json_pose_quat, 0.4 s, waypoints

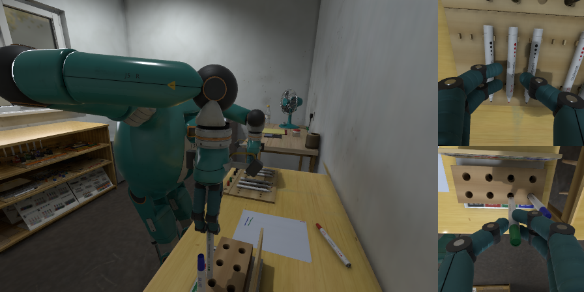R 391 -479 191, -1 -4 -100, 9 -100 4, 4, tips 0 -11 145, 12 9 147, -12 12 147. L 388 34 78, -1 0 -100, 0 100 0, 21, tips 0 20 145, 12 -18 146, -12 -18 147. Base. Camera 501 -767 428, -30 91 -28, 95 32 1
{"right": {"position": [0.391, -0.479, 0.191], "rotation": [0.019, 0.999, 0.043, -0.004], "gripper": 0.004, "thumb": [0.000, -0.011, 0.145], "index": [0.012, 0.009, 0.147], "middle": [-0.012, 0.012, 0.147]}, "left": {"position": [0.388, 0.034, 0.078], "rotation": [0.004, 0.001, -1.000, -0.002], "gripper": 0.021, "thumb": [0.000, 0.020, 0.145], "index": [0.012, -0.018, 0.146], "middle": [-0.012, -0.018, 0.147]}, "base": [0.000, 0.000, 0.000]}

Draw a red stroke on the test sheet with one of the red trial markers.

{"right": {"position": [0.395, -0.478, 0.185], "gripper": 0.000, "thumb": [0.000, -0.006, 0.144], "index": [0.012, 0.007, 0.146], "middle": [-0.012, 0.007, 0.145]}, "left": {"position": [0.403, 0.034, 0.052], "rotation": [0.004, -0.003, -1.000, -0.002], "gripper": 0.020}}
